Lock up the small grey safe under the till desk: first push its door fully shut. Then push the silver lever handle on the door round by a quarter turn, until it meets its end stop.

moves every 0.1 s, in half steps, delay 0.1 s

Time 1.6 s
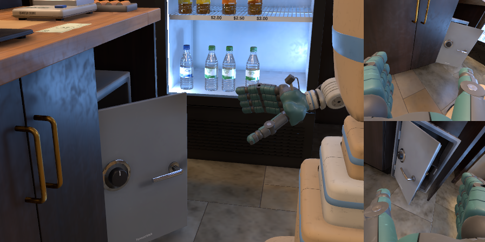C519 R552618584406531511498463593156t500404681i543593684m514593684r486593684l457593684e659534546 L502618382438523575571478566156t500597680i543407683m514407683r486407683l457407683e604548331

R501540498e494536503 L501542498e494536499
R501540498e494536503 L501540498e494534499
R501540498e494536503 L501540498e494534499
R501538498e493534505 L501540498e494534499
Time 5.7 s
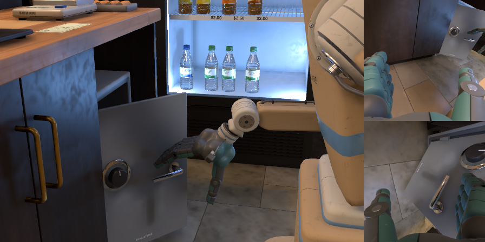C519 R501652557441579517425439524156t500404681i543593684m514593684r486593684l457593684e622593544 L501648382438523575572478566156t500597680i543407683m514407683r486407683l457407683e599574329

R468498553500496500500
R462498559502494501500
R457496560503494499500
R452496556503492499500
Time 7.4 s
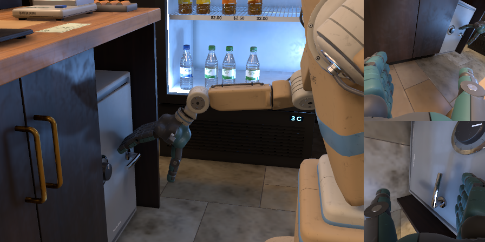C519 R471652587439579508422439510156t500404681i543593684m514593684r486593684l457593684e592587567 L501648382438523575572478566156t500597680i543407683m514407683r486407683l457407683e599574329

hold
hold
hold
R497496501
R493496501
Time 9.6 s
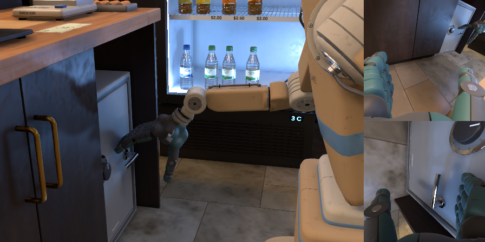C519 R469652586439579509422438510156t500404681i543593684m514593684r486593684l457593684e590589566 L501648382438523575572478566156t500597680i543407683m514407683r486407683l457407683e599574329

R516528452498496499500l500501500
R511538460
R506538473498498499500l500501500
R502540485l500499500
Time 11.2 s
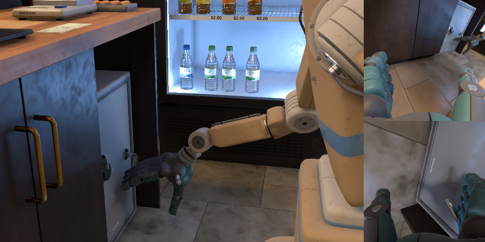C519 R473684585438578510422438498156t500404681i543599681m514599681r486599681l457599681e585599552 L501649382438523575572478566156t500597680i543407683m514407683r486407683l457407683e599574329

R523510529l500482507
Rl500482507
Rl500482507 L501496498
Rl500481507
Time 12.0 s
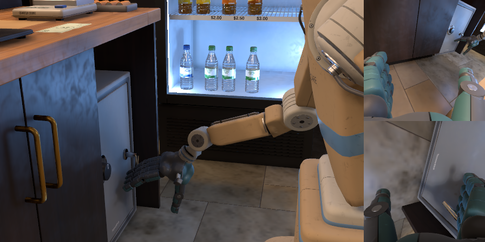C519 R473685588439579510420439497156t500404681i543596682m514596682r486596682l457596682e584598553 L501648382438523575572478566156t500597680i543407683m514407683r486407683l457407683e599574329

R522510533
R522510533l500479507
R522508533l500479507
R522508533l500479507
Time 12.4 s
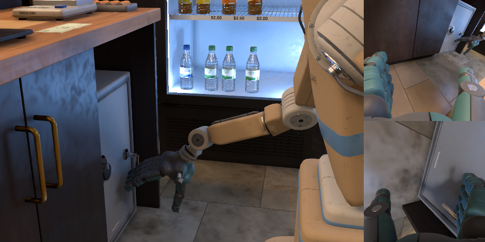C519 R474685591440579510420440496156t500404681i543595683m514595683r486595683l457595683e583598554 L502648382438523575572478566156t500597680i543407683m514407683r486407683l457407683e599574329

R522508538l500479507
R523508541
R501498498500500500500l500478507
hold
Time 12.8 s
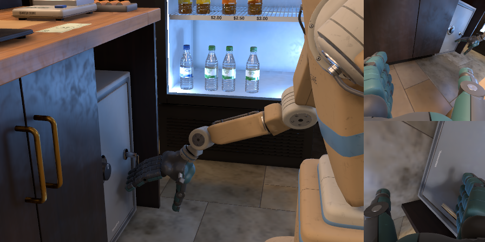C519 R474685592439579510421440493156t500404681i543594683m514594683r486594683l457594683e583597555 L502648382438523575572478566156t500597680i543407683m514407683r486407683l457407683e599574329

R497496498l500486505
Rl500499501
R498494499493508501500l500501500 L502498497
hold
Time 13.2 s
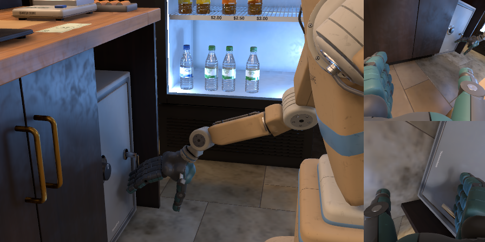C519 R475686591439579511421440492156t500404681i543590685m514590685r486590685l457590685e584598554 L501648382438523575572478566156t500597680i543407683m514407683r486407683l457407683e599574329

R504494497l500501500
R519488483l500501500
R538480469
R559468460l500501500
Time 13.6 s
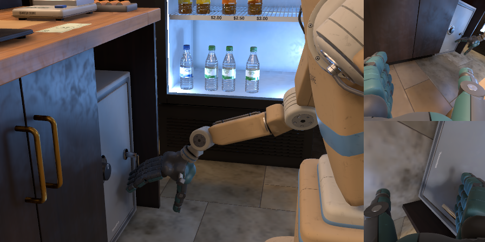C519 R476685589440579511420440495156t500404681i543592684m514592684r486592684l457592684e586598554 L501648382438523575572478566156t500597680i543407683m514407683r486407683l457407683e599574329

R573456461
R577448465499498502500
R579446471l500501500
R576446476
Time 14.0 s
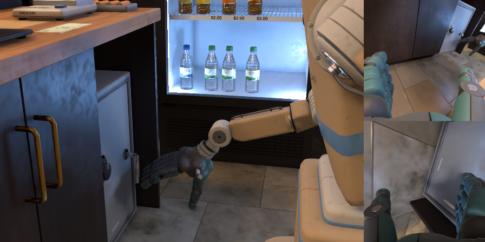C519 R493675581439579511421439495156t500404681i543593684m514593684r486593684l457593684e611592555 L501648382438523575572478566156t500597680i543407683m514407683r486407683l457407683e599574329

R566450480 L501498498
R547462485
R530476492
R514488496
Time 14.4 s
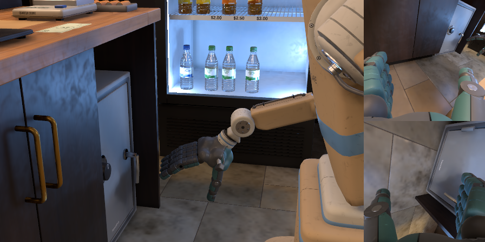C519 R505666577439579511421439495156t500404681i543593684m514593684r486593684l457593684e622585557 L502648382438523575572478566156t500597680i543407683m514407683r486407683l457407683e599574329

R505494498
hold
hold
hold
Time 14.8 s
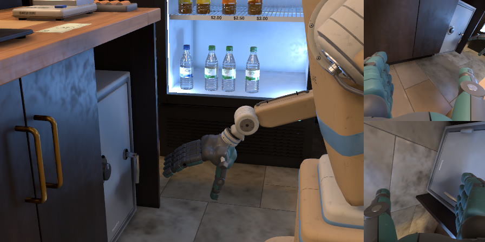C519 R507665577439579510421439495156t500404681i543593684m514593684r486593684l457593684e624583558 L501648382438523575572478566156t500597680i543407683m514407683r486407683l457407683e599574329

hold
hold
hold
hold
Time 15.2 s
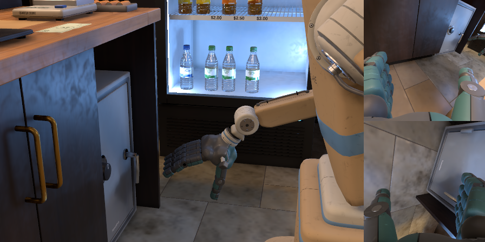C519 R507665577439579510421439495156t500404681i543593684m514593684r486593684l457593684e624583558 L501648382438523575572478566156t500597680i543407683m514407683r486407683l457407683e599574329

hold
hold
hold
hold
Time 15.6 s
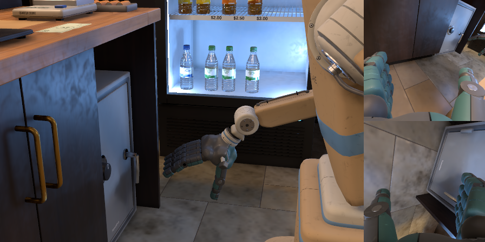C519 R507665577439579510421439495156t500404681i543593684m514593684r486593684l457593684e624583558 L501648382438523575572478566156t500597680i543407683m514407683r486407683l457407683e599574329

done
